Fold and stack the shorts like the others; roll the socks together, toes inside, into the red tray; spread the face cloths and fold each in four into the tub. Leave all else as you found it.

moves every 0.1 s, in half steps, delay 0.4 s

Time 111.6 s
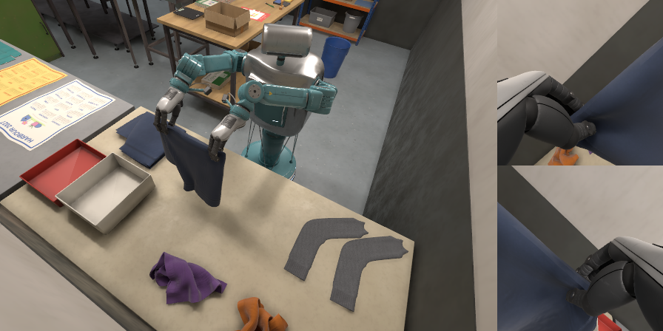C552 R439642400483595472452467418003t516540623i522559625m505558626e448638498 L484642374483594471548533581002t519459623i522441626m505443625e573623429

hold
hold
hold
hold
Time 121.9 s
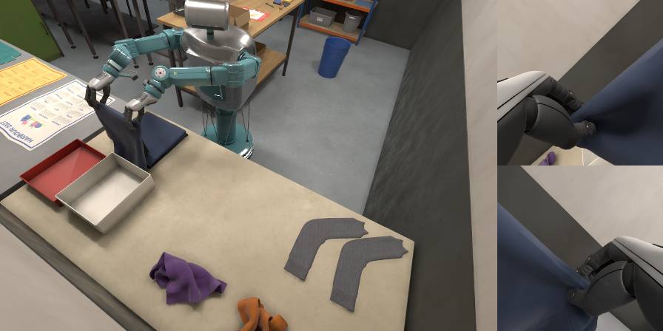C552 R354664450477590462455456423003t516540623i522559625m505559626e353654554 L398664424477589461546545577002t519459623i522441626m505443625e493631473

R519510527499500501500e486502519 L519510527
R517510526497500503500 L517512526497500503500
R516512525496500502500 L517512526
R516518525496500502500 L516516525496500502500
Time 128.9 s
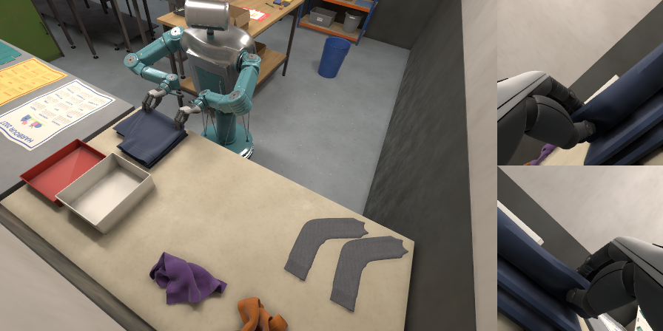C552 R382704496462567436466425443003t516541623i521559625m505559626e345688578 L426704469462567436534574558002t519459623i522441626m505443625e500660467

R497494495t500493501i501504500m500503500 L497494495t497507500i499498500m500497499
R497494497t500490501i500506500m500506500 L498494496t498510499i499493500m500494500
R497496497t500496500i500503500m500503500 L498494496t499505499i500498500m500499500
R497496497t500496500i499505500m500506500 L498494496t500509499i501493500m500494500
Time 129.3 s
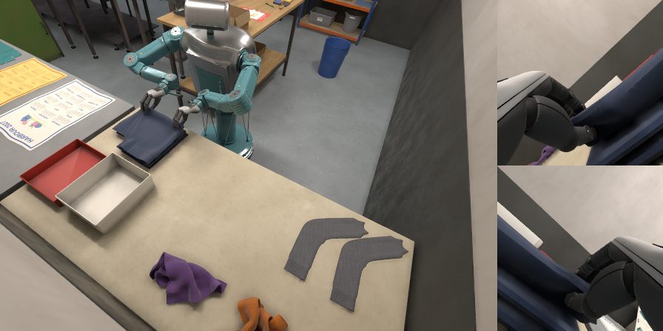C552 R381703494462567436466425443013t515533624i521561625m504561625e345687578 L425703467462567436535574557012t516467625i521440625m504440625e500659467

R497494497t500500499i500502500m500502500 Lt500505500i501497500m500497500
R499494499t500496500i500506500m500506500 L499496499t501506500i500493500m500493500
R500496500t500499500i500503500m500502500 L499496499t501500500i500496500
R500496500501500499500t500494500i500507500m500507500 L500496500t501502500i500493500m500493500
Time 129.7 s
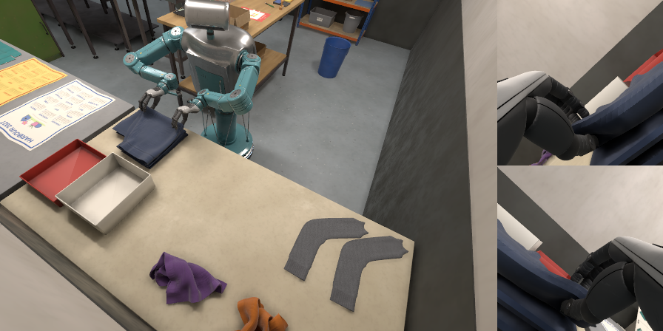C552 R381702494462567436466425443026t515525625i521566625m504566625e345686578 L425701467462567436535575557026t514476624i521435625m504435625e501658467

R500496500t500498500i500502500m500502500 L501496501501500499500t501500500i500497500m500496500
R501494501505500497500t500494500i500505500m500506500 L503494503505500497500t500503500i500495500m500495500
R505492507511500494500 L505492507511500494500
R514492520518500489500i500503500 L511492521516500491500
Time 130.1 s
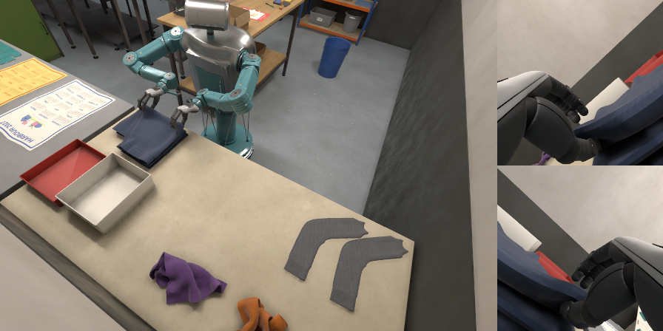C552 R380701493462567436466426443033t515523624i521571625m504570625e345686578 L424701466462567436534575557036t515480624i521429625m504429625e501658467

R520492531522500487500e499486486 L519492533522500487500e508480499
R523490534526500486500e500482482 L523490534526498486500e511476499
R520486529527500484500e502480480 L519486527527498484500
R509474514527500484500 L509474514529500483500
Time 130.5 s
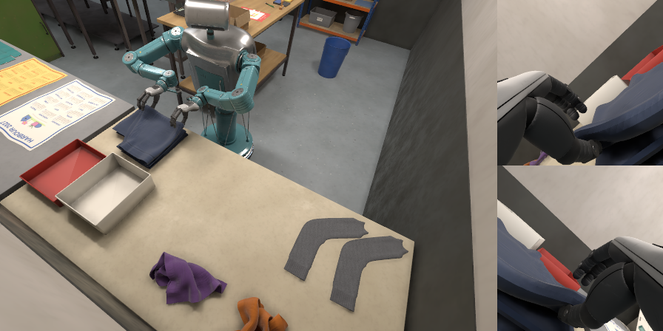C552 R381700495465572440463430438044t515517624i521576625m504576625e344685577 L425699468465571440537570561044t515483624i521423625m504424625e502657467

R500460500530500484500 L500460500529500483500
R497444489529500483500 L495444490529500483500
R494438486529500483500 L494438486529500483500
R491446484530498484500e500440476 L492446485529498483500e515454508
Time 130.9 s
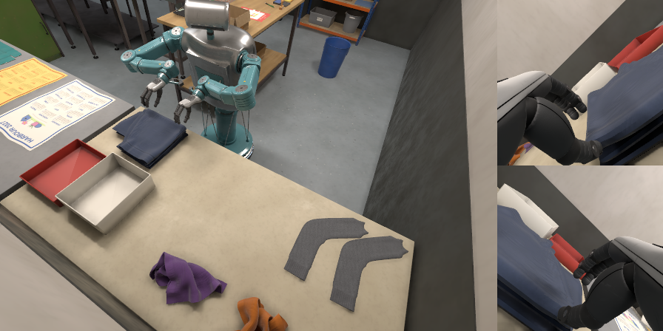C552 R386697502473585455457447427045t515517624i521576625m504577625e344681574 L430697475473585454543553573045t515483624i521423625m504423625e505653467

R486460480529496486500e494438489 L490460481527496484500
R467476468522488487500e489460509 L483474474522488490500
R445488454515482492500e487484521 L475486465517482493500
R430494446512482495500e490494518 L471494461512480495500
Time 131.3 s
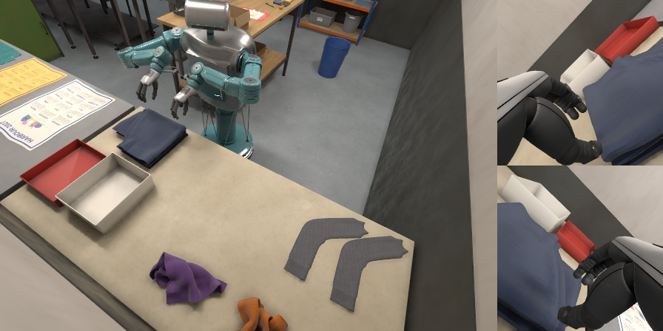C552 R385685500486596477451473417045t515517624i521576625m504577625e344670567 L429685473487596476549528583045t515483624i521423625m504423625e511642468

R429496445508484497500 L474496460510484498500
R429498445507486495500 L475498462507486498500
R427500443505488497500 L474500460505488497500
R427500443507488498500 L471500461505490497500
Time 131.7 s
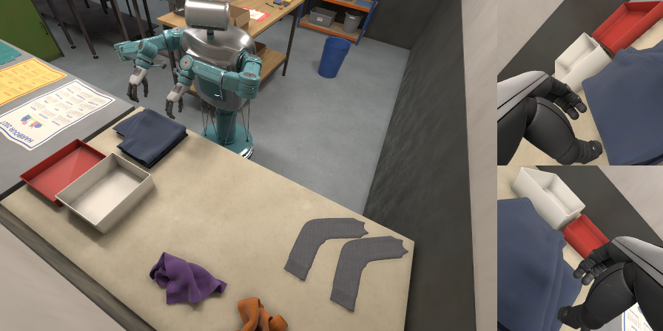C552 R377682493494599488458487410045t515517624i521576625m504577625e343664569 L425681468494599487542514590045t515483624i521423625m504423625e508639468

R429498445506490500500 L472500462507490498500
R429498445504490498500 L475498462507490498500
R427500446504490498500 L475498462505490497500
R435502450506492500500 L477500466504490498500
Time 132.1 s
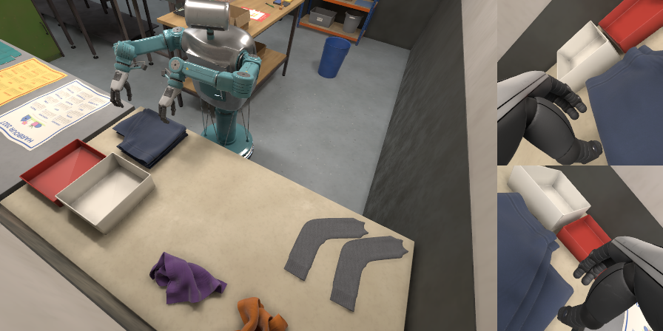C552 R362681481498600494467494406045t515517624i521576625m504577625e343663569 L420681460497600493533508594045t515483624i521423625m504423625e502639469

R446500458504494501500 L480500471503492500500
R463500470501496501500 L486500480503496500500e481494507
R476500482500496500500 L489500488501498499500
R487500491 L495498493500498500500
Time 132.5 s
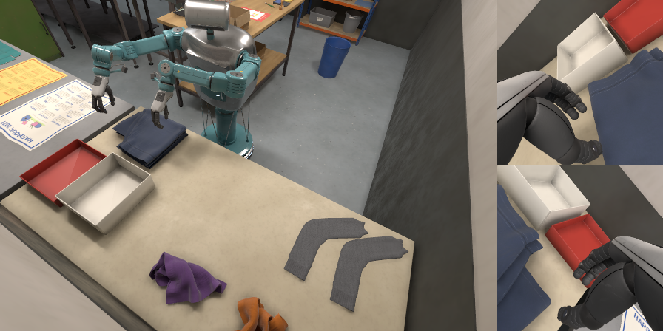C552 R345681469500600499475499403045t515517624i521576625m504577625e348660560 L414681451500600498525502597045t515483624i521423625m504423625e493640471

L499500499
R500500500
hold
hold
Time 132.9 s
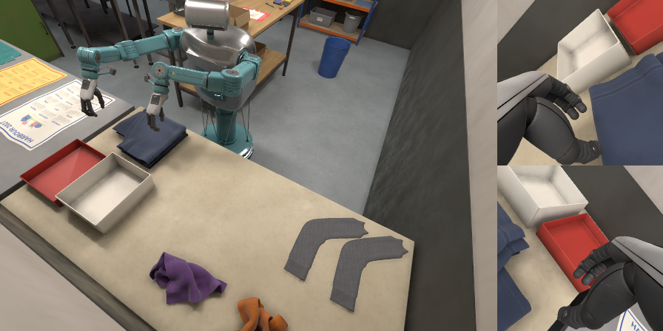C552 R339681464501600500478500402045t515517624i521576625m504577625e352657555 L411681448501600500522500597045t515483624i521423625m504423625e490639472

B502503502
B506508507
B511513512
B515517517
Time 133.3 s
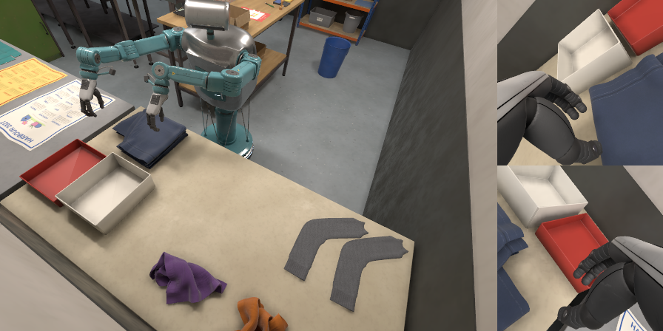C552 R339681464500600500478500403045t515517624i521576625m504577625e352657555 L411681448500600500522500597045t515483624i521423625m504423625e490639472

B519522521
B523527525
B526532529
B529536533
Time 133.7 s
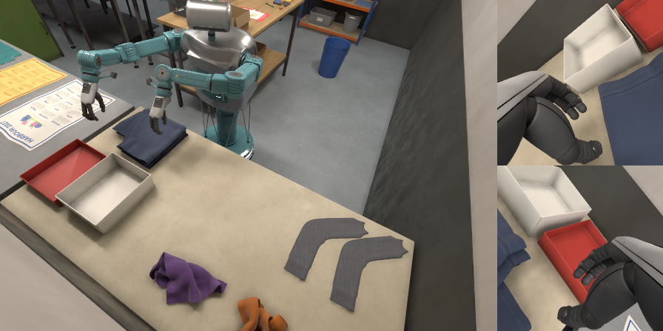C552 R345681456500600500480500402045t515517624i521576625m504577625e354657549 L417681441500600500520500598045t515483624i521423625m504423625e494639468

B532540537
B535544541
B538547543
B540549545
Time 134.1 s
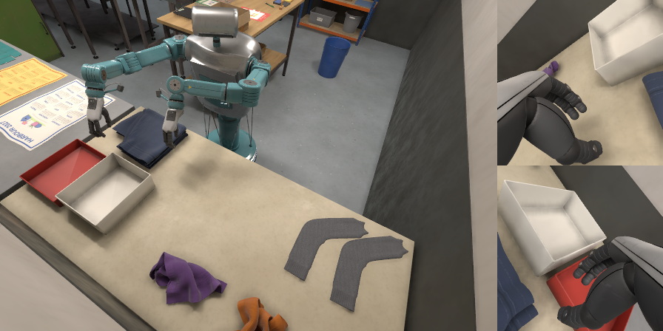C552 R362681430500600500488500401045t515517624i521576625m504577625e363657526 L436681422500600500512500599045t515483624i521423625m504423625e509639456

B541551548
B542554550
B543555550
B544556551
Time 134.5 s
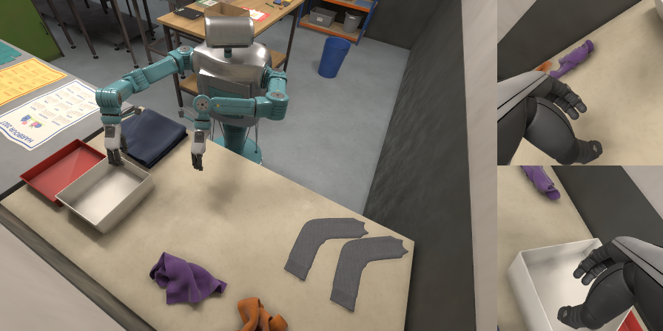C552 R399681388500600500503500400045t515517624i521576625m504577625e388657479 L473681391500600500497500600045t515483624i521423625m504423625e543639433

B545556552
B544556551
B544555551
B543554550
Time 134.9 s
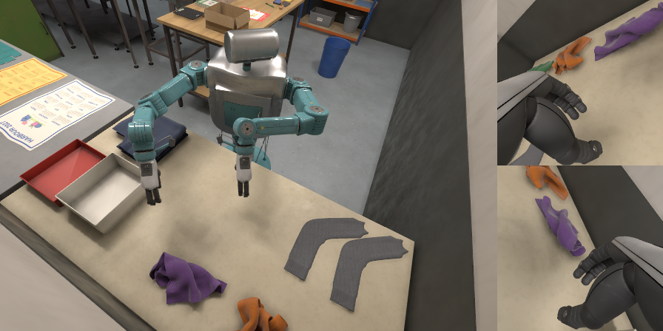C552 R438681355500600500516500401045t515517624i521576625m504577625e411657449 L511681367500600500484500599045t515483624i521423625m504423625e570639421

B541552548
B540550546
B538548544
B536545541
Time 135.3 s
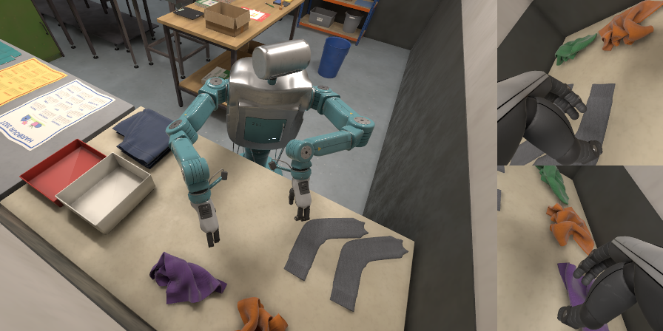C552 R489681322500600500532500405045t515517624i521576625m504577625e448657411 L559681346500600500468500595045t515483624i521423625m504423625e609639409

B533541538
B530537535
B527533531
B524528527
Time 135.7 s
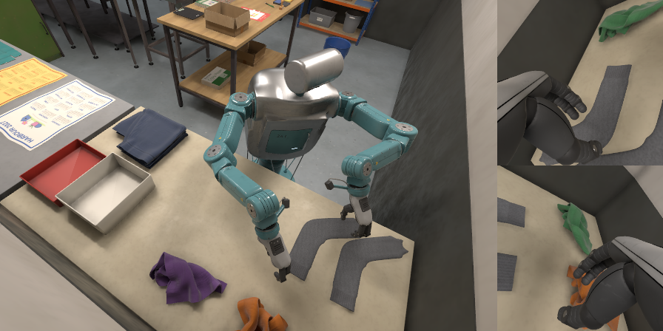C552 R539681301500600500545500411045t515517624i521576625m504577625e486657382 L605681334500600500455500589045t515483624i521423625m504423625e646639403

B520524522
B516519518
B512514513
B508509509
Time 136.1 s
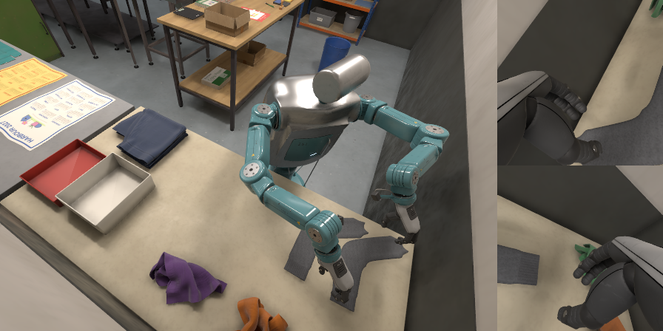C552 R580681289500600500555500416045t515517624i521576625m504577625e523657361 L642681329500600500445500584045t515483624i521423625m504423625e679639403

hold
hold
hold
hold
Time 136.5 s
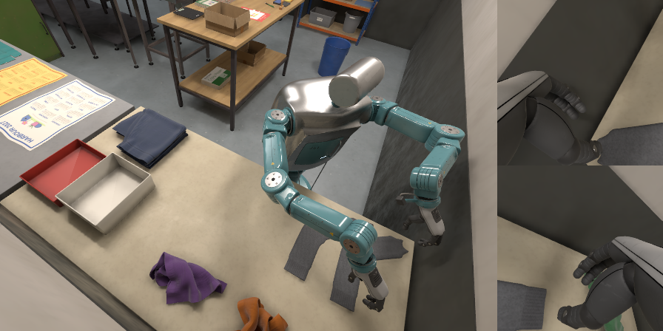C552 R595681286500600500558500419045t515517624i521576625m504577625e535657356 L656681329500600500442500581045t515483624i521423625m504423625e689639404

hold
hold
hold
R500506500 L500506500
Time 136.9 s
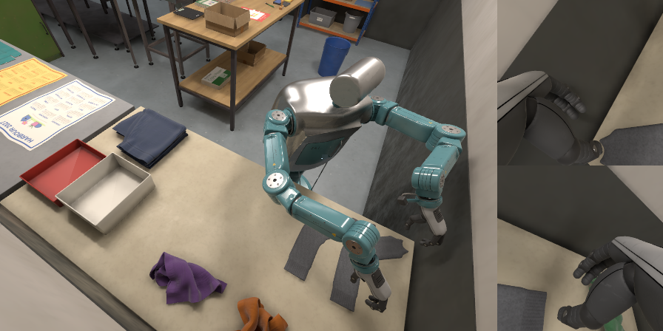C552 R596681286500600500558500419045t515517624i521576625m504577625e536657355 L656681329500600500442500581045t515483624i521423625m504423625e691639404

R501514501 L501514501
R501526501 L503526503
R503536503 L504538501
R504546504 L504548501
R504554504499500499500 L506552502499500499500
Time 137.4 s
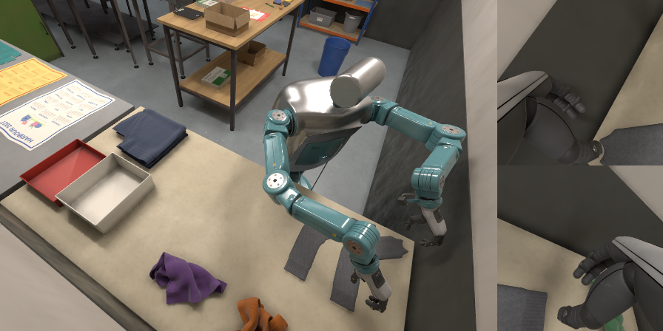C552 R596682286500600500558500419045t515517624i521576625m504577625e536658355 L656682329500600500442500581045t515483624i521423625m504423625e691640404

R506556502 L507556504
R504554504 L506554502
R504548504 L504550504e507522501
R503542503 L503542503e506514502
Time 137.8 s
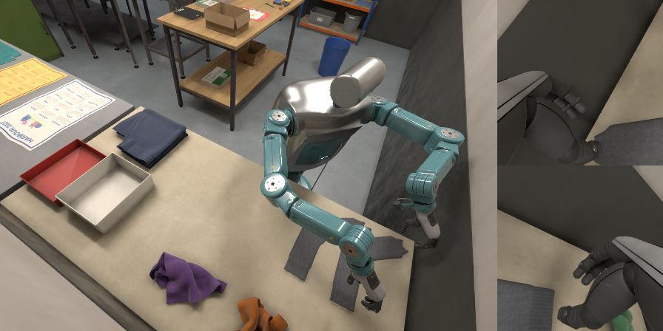C552 R597690286500600500558500419045t515517624i521576625m504577625e535662355 L657690329501600500442500581045t515483624i521423625m504423625e692644404

R503530503 L504530501
R501518501 L501518501
R501508501 L501510501
R500504500500502500500
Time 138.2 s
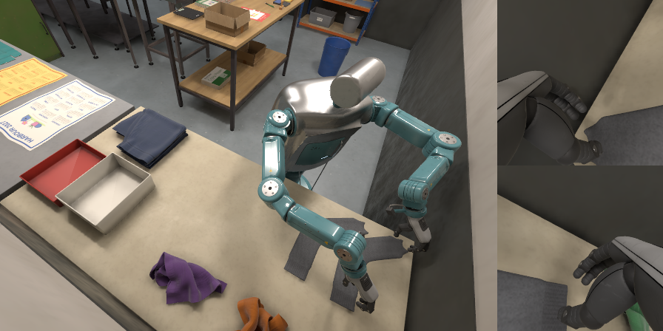C552 R598701287501600499558499419045t515517624i521576625m504577625e533668356 L658701330501600500442501581045t515483624i521423625m504423625e694649404

L500500500
hold
hold
hold
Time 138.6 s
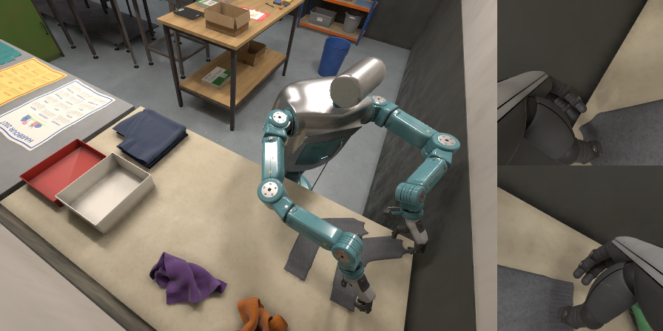C552 R599704287501600499558499419045t515517624i521576625m504577625e533671356 L659705330501600500442501581045t515483624i521423625m504423625e695651404

R500504500 L500504500
R500510500 L500510500497502500500
R500522500 L499520501
R499530501497498500500 L500528503
R497532500 L500534503
R497532500 L499532501
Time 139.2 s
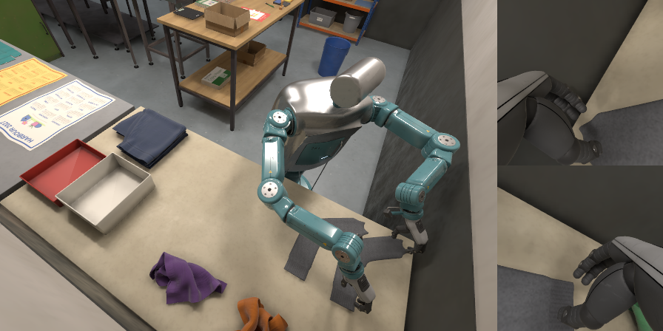C552 R598705287501600499558499418045t515517624i521576625m504577625e533671356 L659705330501600499442501581045t515483624i521423625m504423625e695651404

R500524500 L499524501
R500514500 L500516500499500499500
R500506500
hold
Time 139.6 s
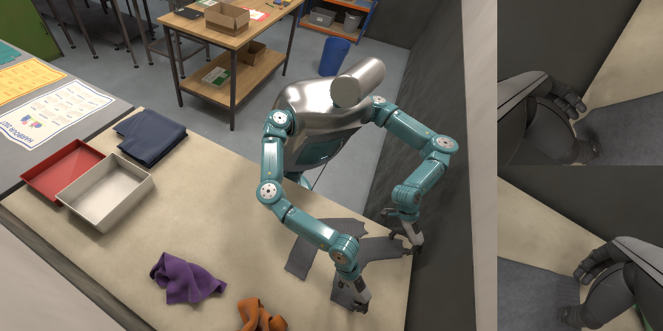C552 R598710287501600498558498419045t515517624i521576625m504577625e532674357 L659710330501600498442502582045t515483624i521423625m504423625e695654404

hold
hold
R500502500 L500502500
R500504500 L500504500
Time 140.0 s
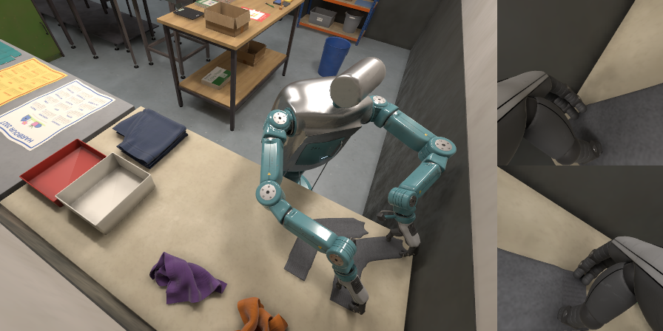C552 R598714287501600498558498419045t515517624i521576625m504577625e532676358 L659714330501600498442503582045t515483624i521423625m504423625e695657404

R500506500 L500506500
R500506500 L500506500
R500506500 L500508500
R500506500 L500508500
R500506500 L500508500t500500501
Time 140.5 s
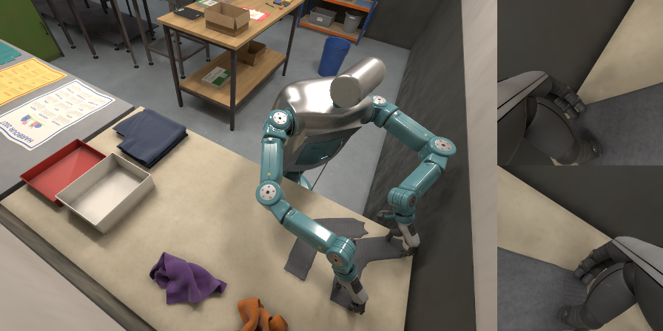C552 R598715287501600498558498419045t515517624i521576625m504577625e532676358 L659714330501600498443503582045t515483624i521423625m504423625e695657404

R500508500 L500508500
R500510500t501504500i500498500m500499500 L500510500t501496500i500502500m500501500
Rt501513498i499493499m500497499 Lt502486498i500509499m500505499
Rt502521496i499488498m500494499 L501508501t503477495i499515497m500508498
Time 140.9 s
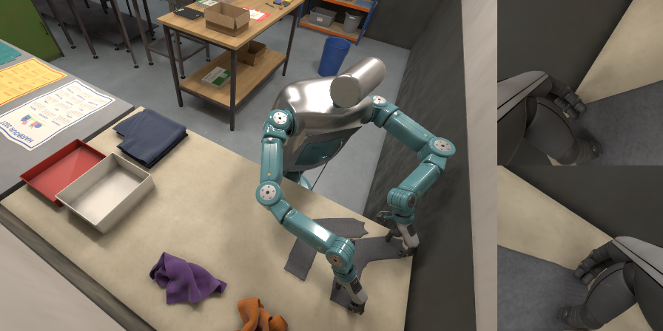C552 R598715287501600498558498419045t515517624i521576625m504577625e532676358 L658715330501600497443503582045t515483624i521423625m504423625e695657404

Rt502522495i499487497m500493498 Lt502476494i499515497m500508498
Rt502521494i500486497m501491499 L501506499t502481494i500513497m500508498
Rt501509498i500492499 L500504500t500495499i500505500m500505500
Rt500499502i500498501m500497501 L500504500t499504503i500500501m500503501
R500506500t499494503i500502501m500499501 L500506500t499508504i500497502
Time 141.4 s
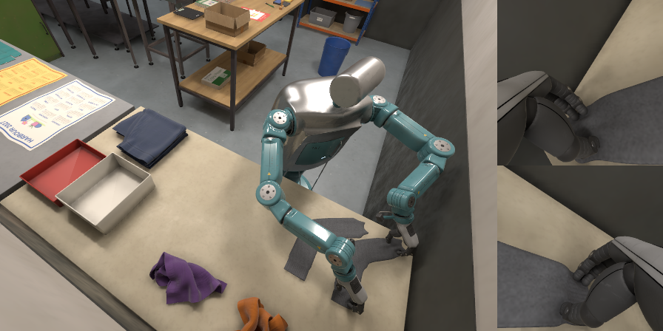C552 R598716287501600498558498419031t515526623i521570624m504574624e532677358 L658716331501600498443502582028t516472623i521431624m504427624e695658404

R500508500500500500500t499494503i500502501 Lt499507503m500501501
Rt499495502m500499501 L500508500t499506502
Rt499494502i500503501m500500501 Li500497501m500500501
R499510499t499494502 Lt499506502
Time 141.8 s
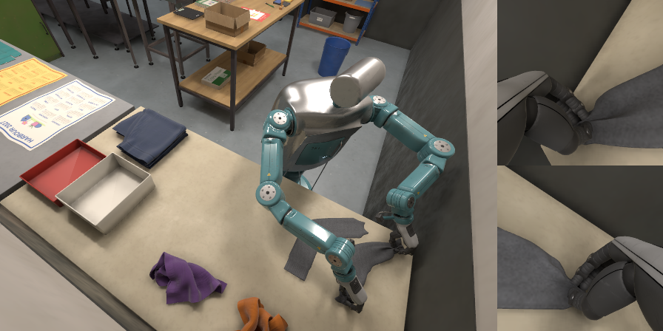C552 R598716287501600498558498419006t517542620i521560623m505566623e532677358 L658716330501600497443503582006t517458620i521441623m504435623e695658404

Rt499494502i501503501m500501501 Li500497501m500499501
Rt499491502i501504501m500503501 Lt499509502i500495501m500497501
Rt499488502i500506501m500505501 Lt499512502i501493501m500495501
R499510501t499487502i500507501 Lt499512502i501493501m500494501
Rt500487502i500506501m500504501 Lt500512502i501494501m500495501
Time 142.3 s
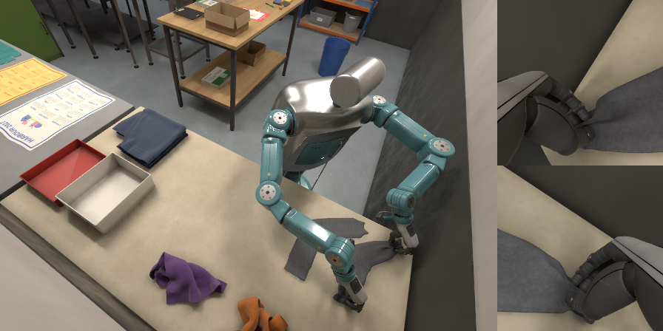C552 R598716287501600497558497419012t516537622i521563624m504565624e532677358 L658716330501600497443503582012t516464622i521438624m504436624e695658404

Rt500488502i500504501m500503501 L501510501t500512502i500495501m500496501
Rt500489502 Lt500512502
R499510499t500490501i500502500 L500510500t500511502
Rt500501500i500498499m500499499 L499510501t500500501i500502500m500501500
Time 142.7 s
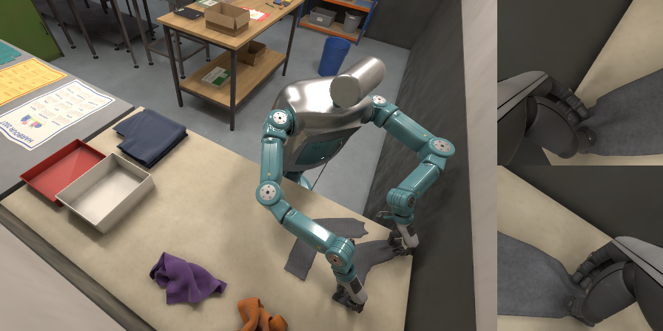C552 R598716287501600497558497419023t515530623i521568625m504569625e532677358 L658716330501600497443503582022t515469623i521432625m504432625e695658404

Rt501509499i500493499m500497499 L499510501t501490498i500508498m500504499
Rt501519496i500488497m500494498 Lt502480495i499514497m500507498
R499510499t503527491i499483495m500491497 L501508499t502478493i499515496m500508497
R500508500t503530487i499481493m500489496 Lt503475490i499516494m500509497
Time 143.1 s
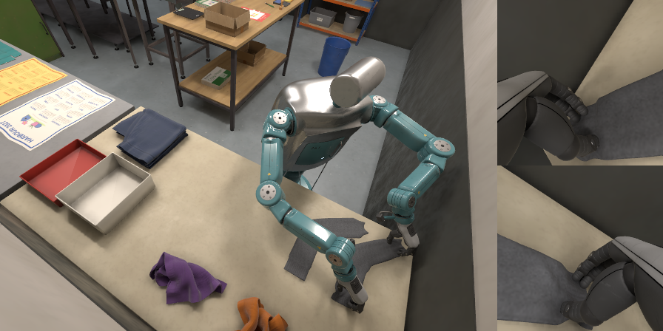C552 R598716287501600497558497419033t515523624i521571626m504571626e532677358 L659715330501600497442503582032t515476624i521428626m504429626e695658404

Rt502518492i499487496m500492498 Lt501485494i500511496m500507498
Rt502511496i500491498m500496500 L500504500t500492498i500507498m500503500
R499506499t501506499i500493499m500499501 L500506500t500498500i500504499m500500501
Rt500503500i500496499 Lt499501501i500503500
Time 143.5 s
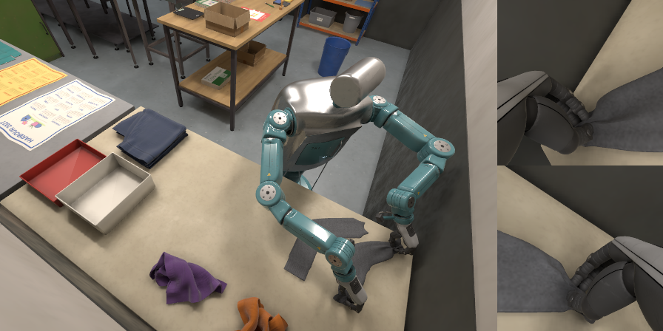C552 R598716287501600498558498419002t516543619i520559622m504562622e532677358 L658716330501600498442503582002t517457619i520442623m504438623e695658404

R500510500t500500501i500497500m500499501 L500508500t499503502i500502501m500500502
Rt500498501i500499500m500500501 Lt499505502i500500501m500499501
Rt500497502i501500501 Lt499505502m500499501
Rt500497502m500501501 L500510500i500498501
Rt500494502i500503501m500502501 Lt499506502i500497501m500498501
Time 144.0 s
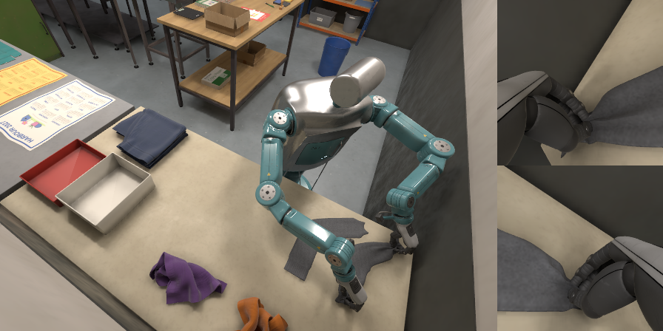C552 R598716287501600497558497419002t516542621i520558624m504560624e532677358 L658716330502600497442503582002t516458621i521442624m504440624e695658404

Rt499493502m500501501 Lt499508503i501497502m500499502
Rt499492502i500503501m500501501 Lt499509503i501496502
R500510500t499495502m500502501 L500510500t500505502i501498501
Rt500505499i500496499m500499500 L500510500t501492498i500505498m500502499
Rt502515495i500490496m500496498 Lt502482494i499512496m500506498
Rt502520491i499486494m500493497 L500508500t502482493i499512496
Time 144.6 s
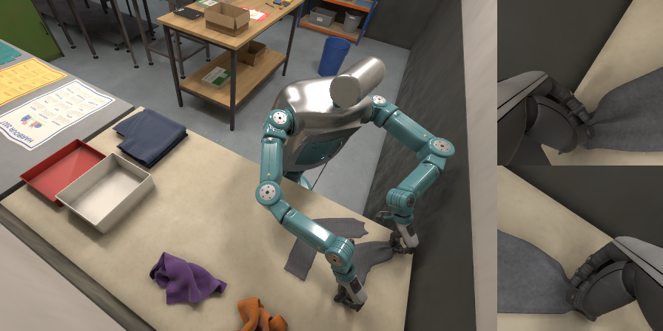C552 R598716287501600497558497419006t516539623i521560625m504561624e532677358 L658716330502600497443504582007t515463623i521441625m504439625e695658404

Rt504527486i499481492m500490496 Lt503478489i499514494m500507497
Rt505531483i499479491m500490496 Lt503476488i499516493m501507497
Rt505531482i499478490m501490496 L501508501t504470483i499521490m501509496
Rt505532481i499477489m501490495 Lt505468482i498522489m501509496
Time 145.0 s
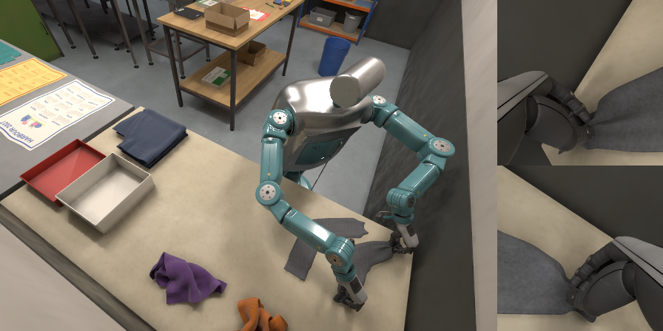C552 R598716287501600497558497419003t515541623i521558624m504560624e532677358 L658716330501600497443503582001t516458623i521444624m504442624e695658404

Rt506533482m501489496 Li499523489
Rt505533481 L501508499t505468481m500509495
Rm500489495 Lt504467481
Rt504534481i497476489m500488495 Li499524488
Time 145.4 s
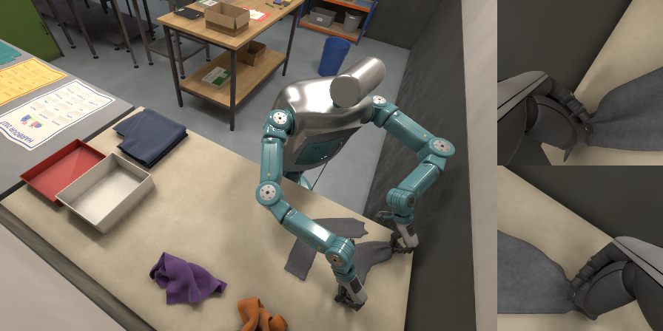C552 R598716287501600497558497419001t515542622i520557624m504558624e532677358 L658716330501600497443503582000t515457622i520444624m505445623e695658404

Li499524488
hold
Rt505535480i498476488m501488494
R499512499i498475488 Lm500509496
hold
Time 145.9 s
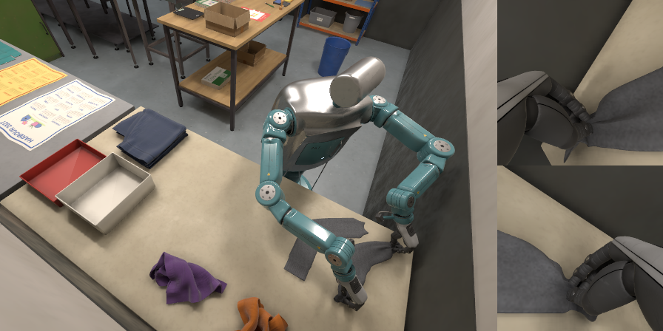C552 R598716287501600497558497419000t516542623i522557625m504557624e532677358 L658716330501600497443503582000t515457622i520444624m504445623e695658404

Rm501488494
Ri499475487
Rt505536479 Lt505466481i498525488m501509496
hold
R497506500 L500504500
R497500500 L500498500t504465480
R499484499m502488494 L500482500i497526487
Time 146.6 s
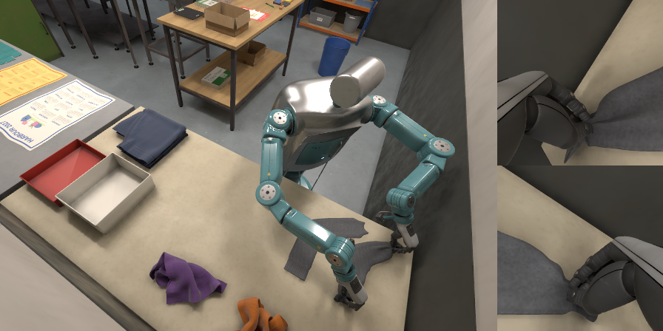C552 R598716287502600497558497419000t515541623i520556625m503556624e532677358 L659716330502600497442503582000t516457623i522444625m503448623e695658404

R499464499 L500464500501500501500
R497444500501502499500 L499446501m501507496
R495438503503502500500 L496438502503500500500
R492438506 L492436503503500500500
R488438508 L488438505e493462499
